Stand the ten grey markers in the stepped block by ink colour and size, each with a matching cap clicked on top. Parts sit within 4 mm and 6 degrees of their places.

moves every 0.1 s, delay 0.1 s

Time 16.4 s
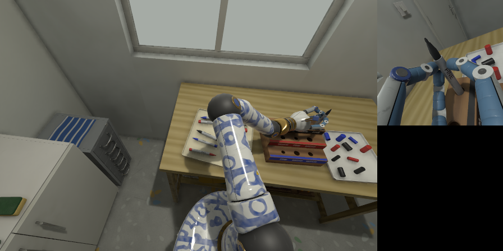C552 R648644369597500525513587453010t500489646i518509648m492502646e527592334

R500506500
R500505500
hold
hold
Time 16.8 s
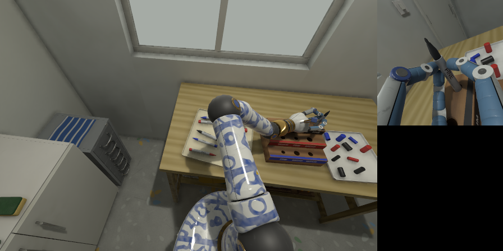C552 R648646369597500525513587453010t500489646i518509648m492502646e527594334

hold
R500499499t500499499i494498497m503501498
R500498499t500494500i498500498m495505499
R500497500t500489501i502502499m489509500
R500496500t500489502i503503500m488510501
R500496500t500492501m489508501
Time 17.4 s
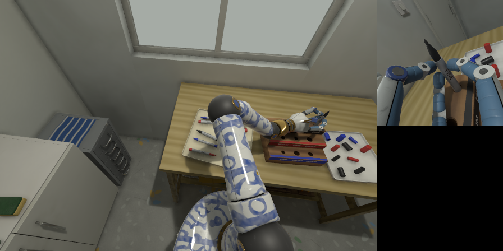C552 R648645369597500525513587453021t500481646i518510646m486507646e527593334

R500496499t500497500m495503500
R500496499m498501500
R500497500
hold
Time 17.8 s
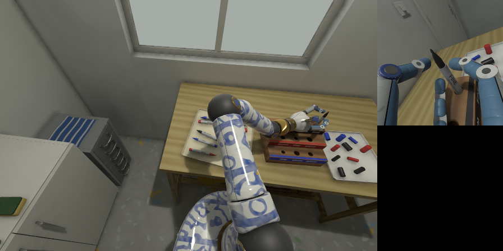C552 R648643369597500525513587453032t500476647i521512647m479512646e527592333

hold
hold
hold
hold
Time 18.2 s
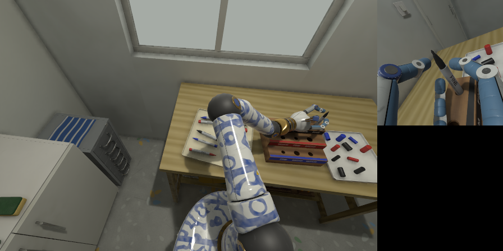C552 R648643369597500525513587453032t500476647i521512647m479512646e527592333

hold
hold
hold
hold
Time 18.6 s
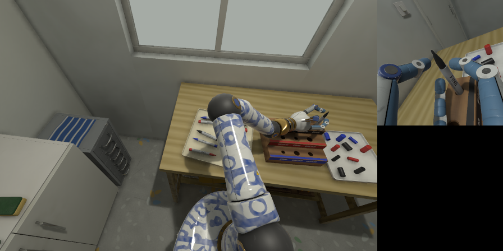C552 R648643369597500525513587453032t500476647i521512647m479512646e527592333

hold
hold
hold
hold
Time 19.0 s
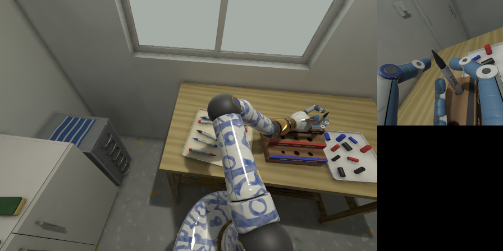C552 R648643369597500525513587453032t500476647i521512647m479512646e527592333

hold
hold
hold
R496499498
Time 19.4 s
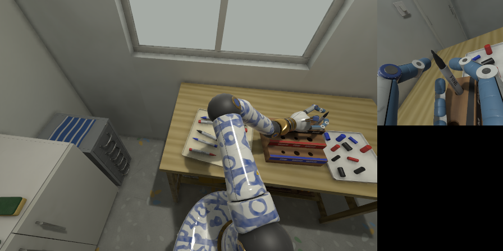C552 R648643369597500525513587453032t500476647i521512647m479512646e527592333

R491498497
R485496496
R481494496500500501500
R481492498501502504500
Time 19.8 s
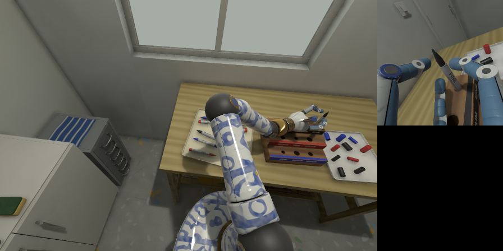C552 R644642367597500525512587453032t500476647i521512647m479512646e523589332

R483491502502503509500
R481493506502505514500
R477495509503506517500t500497500i503501500m498501500
R473497511503506518500t500496500i504502500m497502500
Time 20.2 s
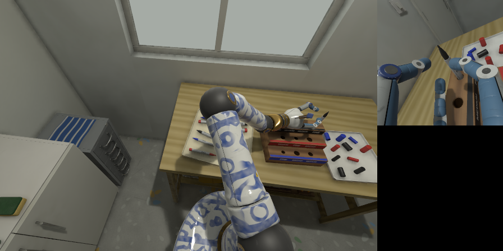C552 R634639369597516520494589456033t500475647i521512647m479512646e520576326

R471498512503505519500t500496500m497502500
R471498512503505519500
R472498511503505520500
R472499511503504520500
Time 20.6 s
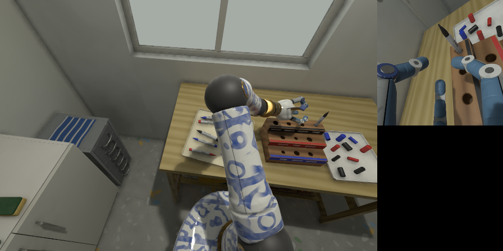C552 R623640374591538515471587461040t500472647i524514647m476514647e526561317

R472499511503503520500
R471498511502502520500
R472498511501501521500
R472499511501501521500
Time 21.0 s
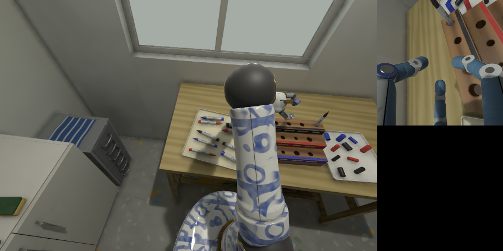C552 R611640379578561514446577465041t500471647i525514647m476514647e535552310

R473499511500500521500
R472500512499499521500
R473502511498499520500
R472509511497498520500
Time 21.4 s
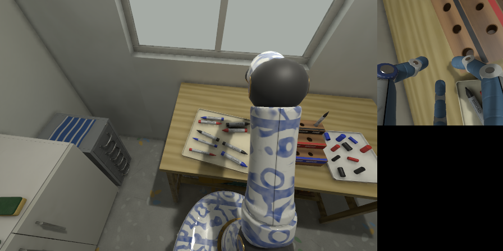C552 R598640384557581515427559465041t500471647i525514647m476514647e543549307

R472517512497497521500
R473528512496497521500
R473537511494497520500
R473543511493497519500
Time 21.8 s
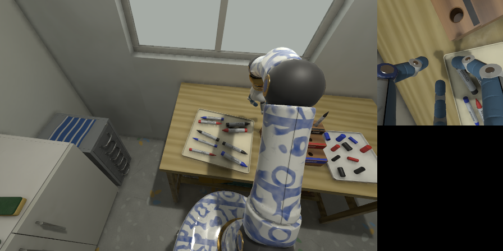C552 R586648389532594512415534460041t500471647i525514647m476514647e551554312

R474545511493497519500
R479541509493498518500
R485535506494498515500
R492526503496499510500
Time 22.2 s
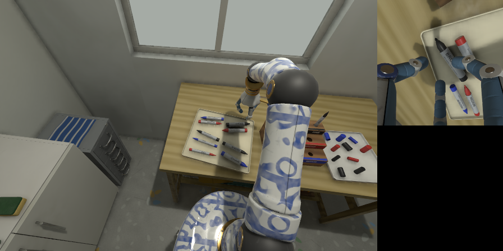C552 R575665393507600503411508455041t500471647i525514647m476514647e560567321

R497517501498499506500
R499508500
hold
hold
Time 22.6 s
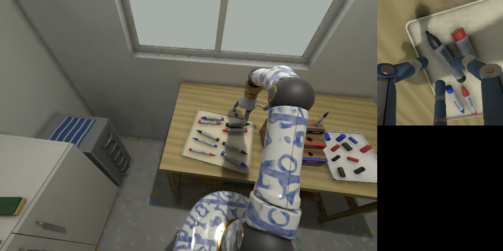C552 R573671394500600500412500453041t500471647i525514647m476514647e562571323

hold
R501503500
R500505500
R500506500
R500506500
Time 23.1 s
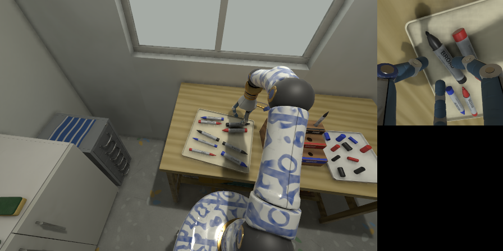C552 R573672394500600500411500453041t500471647i525514647m476514647e562571324

R500506500
R500505500
R500505500
R500506500
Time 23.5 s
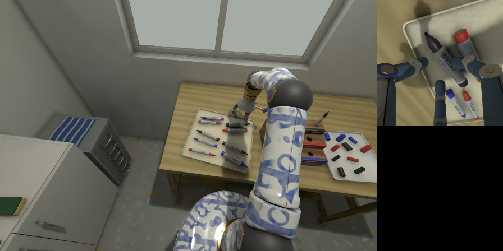C552 R573675394500600500412500453041t500471647i525514647m476514647e562573324

R500506500
R499506500
R500506500
R500505500
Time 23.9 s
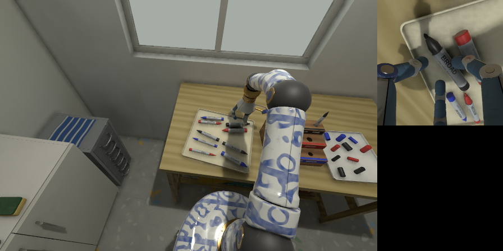C552 R573678394500600500412500453041t500471647i525514647m476514647e562574325

R500505500
R500506500
R500506500
R500506500
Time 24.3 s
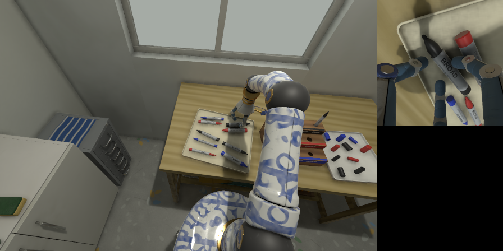C552 R573680394500600500412500453041t500471647i525514647m476514647e563575326

R500506499
R500505500
R500503500
R500500500i501500500
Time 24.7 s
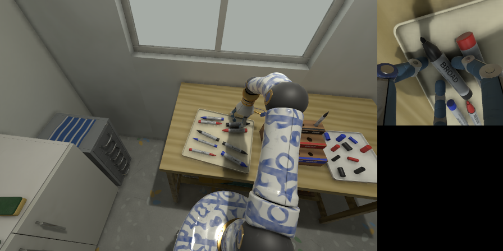C552 R573682394500600500412500453040t500471647i524514647m476514647e563576326

hold
hold
hold
hold
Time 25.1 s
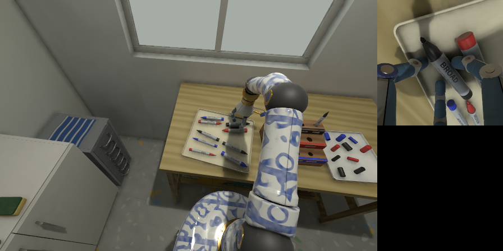C552 R573682394500600500411500453040t500471647i524514647m476514647e563576326

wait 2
R500499500i501501500
Rt500503500i498499500m502498500
R500499500t500505500i496497500m504497500
Rt500505500
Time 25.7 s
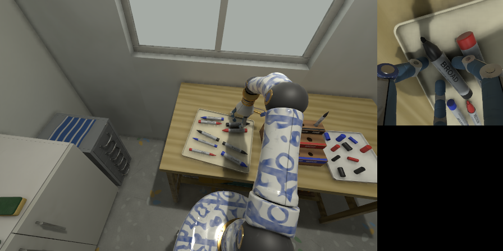C552 R573681394500600500412500453035t500475647i522513647m478513647e563576326

Rt500505500i495497500m504498500
Rt500505500i495497500m504498500
Rt500505500i499500500m504498500
Rt500506500m505498500
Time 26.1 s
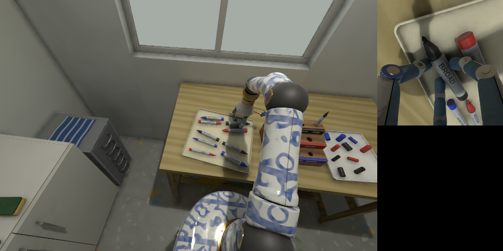C552 R573681394500600500412500453028t500479647i521512648m481511647e563576326

Rt500506499m505497500
Rt500507499m505497500
Rt500507499m506497499
Rm506497499
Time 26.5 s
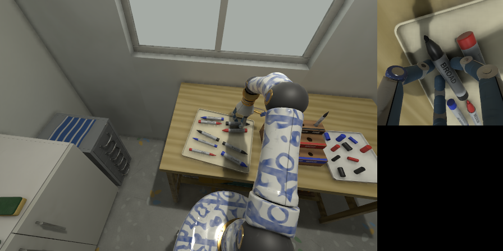C552 R573681394500600500412500453023t500484647i522514648m485508647e563576326

Rt500506499m506497499
Rt500502499m506497499
Rm506497499
Rm506498499
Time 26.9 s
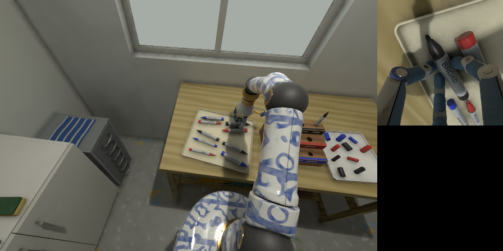C552 R573681394500600500412500453020t500486647i523514648m489505648e563576326

Rm507498499
Rm507498499
Rt500502499i495496498m505499498
Rt500506498i490494496m509497495
hold
Rt500504498i491495496m508498496
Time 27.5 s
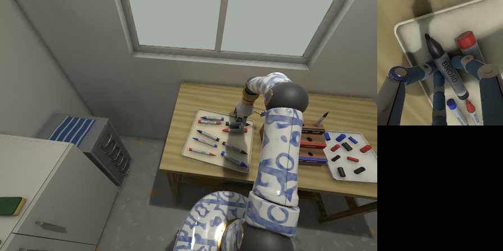C552 R573681394500600500411500453016t500488646i524513648m491503647e563576326

Rt500502499i492496497m506499497
hold
hold
R500494500
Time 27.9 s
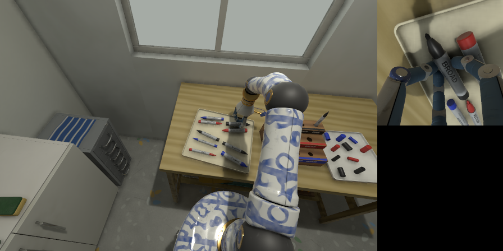C552 R573681394500600500412500453016t500488646i524514648m492502646e563576326

R500488500
R501477499499499499500
R502468499499498498500
R503459497499494496500
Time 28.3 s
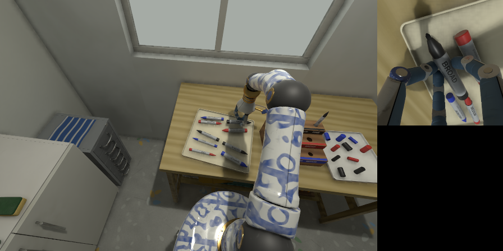C552 R573673394501600500412501452016t500488646i524514648m492502646e562572324

R505456495500490493500
R508455493501488489500
R510455492502489486500t500503498i491494496m506500497
R510454492502491483500t500504498m507500497
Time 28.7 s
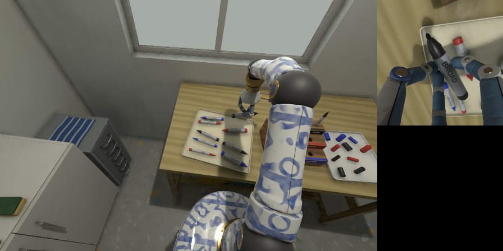C552 R577652391518598503423516438015t500488646i523513647m492501646e557560317

R511455492502494482500i490494496m507499497
R510461492502496481500
R511467491502497481500
R510478491502497480500
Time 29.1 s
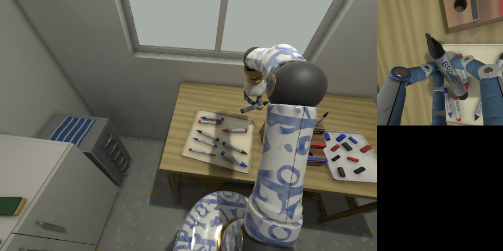C552 R582638388540591507432535435015t500488646i523513647m492501646e549550309

R511489492503498480500
R511496492503498480500
R511500491504498480500
R511501491504498481500
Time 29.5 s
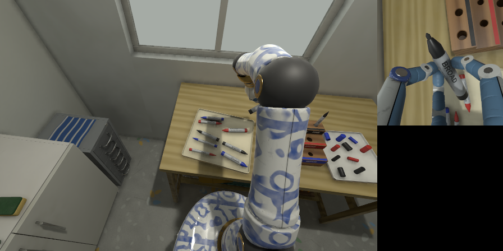C552 R587634385563577513447554435015t500488646i523513647m492501646e541548306

R511501491504498481500t500503499i491494497m506500497
R511501492505497481500t500502499i492495497m506501498
R511502492505497481500t500503499i491494497
R511502491506497481500t500502499i491495497
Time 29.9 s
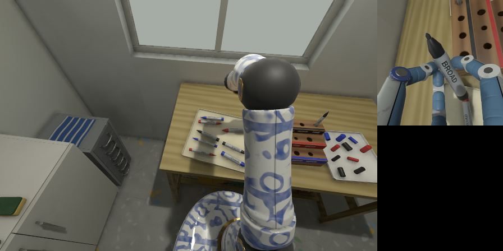C552 R592634381580557520466570437015t500488646i524513647m492501646e533548306

R511502491506497481500t500503498m506500497
R511501491506496481500i490494496m507499496
R511501492506495482500
R512501492507495482500m506500497e479518512
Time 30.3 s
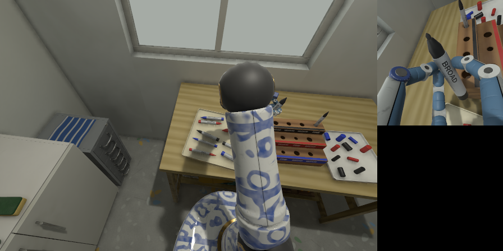C552 R597635378590532529489581442015t500488645i524513647m492501646e525553309

R512502491507494482500t500502500i491495497m505501499
R510504492507494483500
R508506494506494485500i492495497
R506506496505495489500
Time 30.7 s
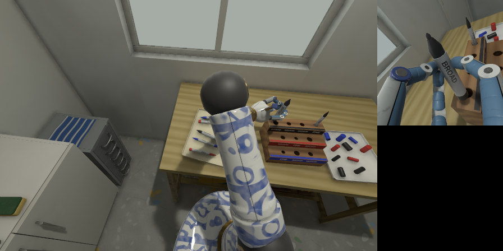C552 R602635375592507538514586450015t500488646i524514647m492501646e518562315

R503505498503497493500
hold
hold
R500500499
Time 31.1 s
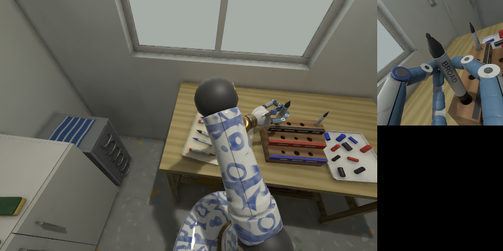C552 R603636374591501541521586453015t500488646i524513647m492501646e517566318

hold
R500500500
R500502501499500500500
R500504501498500499500
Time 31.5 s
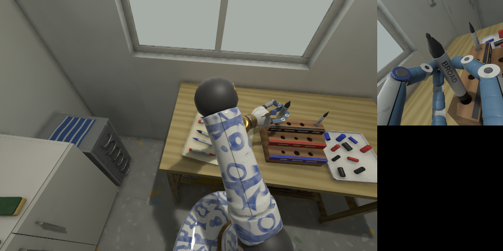C552 R603637374591501541520586452015t500488646i524513647m492501646e517566318

R500505501498500499500
R500506501
R500506500
R500506500
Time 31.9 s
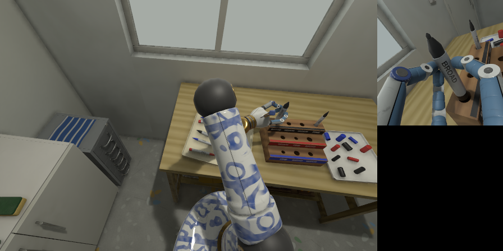C552 R603639375591501541521585451015t500488646i524513647m492501646e516569320

R500506500
R500506500
R500506499
R500506499
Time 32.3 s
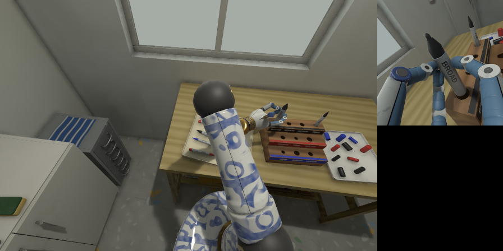C552 R603642374591501541521584451015t500488646i524513647m492501646e516571321

R500506500
R500505500
R500505500
R500506500
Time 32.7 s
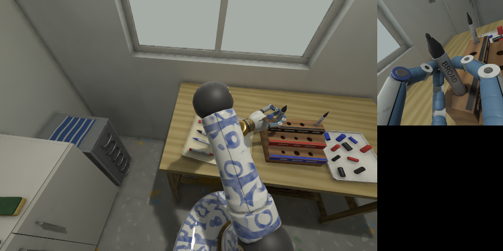C552 R603644374591501541521585451015t500488646i524513647m492501646e516573322

R500506500
R500506500
R500506499
R500506499
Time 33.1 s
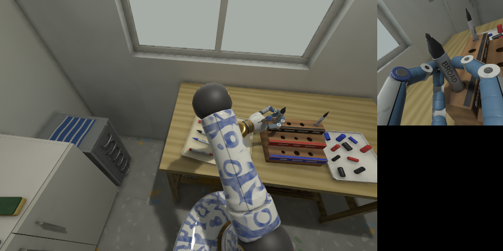C552 R603647374591501541521585451015t500488646i524513647m492501646e516575323

R500505500
R500505500
R500505500
hold
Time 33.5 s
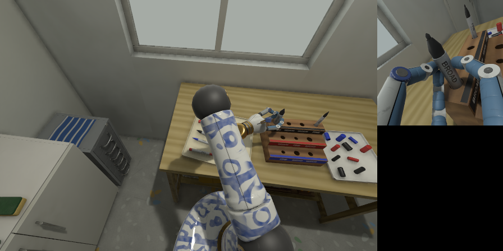C552 R603649374591501541521585451015t500488646i524513647m492501646e515577324

hold
hold
R500499500t500501499i496498499m503501499
R500498500t500499500i499500500m501500500
R500496499i501500500m499501500
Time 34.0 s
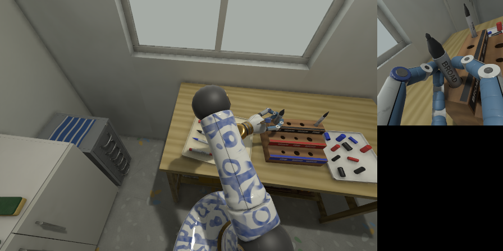C552 R603649374591501541521585451016t500488646i524514648m492501646e515577324

R500495499t500498500i501500500m498501500
R500495499t500497500i502501499m498502500
R501495499t500497500i502501499m497502500
R501494499t500490500i506504499m490508500
